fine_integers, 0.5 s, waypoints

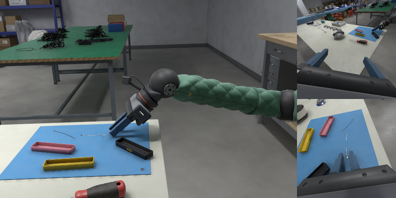R 803 -616 15, 76 3 -65, 4 -100 0, 20. L 741 23 209, 58 -72 -38, -81 -49 -32, 110. Camera 767 167 376, -9 -94 -32, -99 10 -3
80327,-61636,1540,-28370,-624,-13048,1991,74114,2281,20871,19366,-13936,15445,11000

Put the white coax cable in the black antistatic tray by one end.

80353,-61664,1429,-28377,-624,-13033,0,74108,2269,20869,19355,-13929,15462,11000
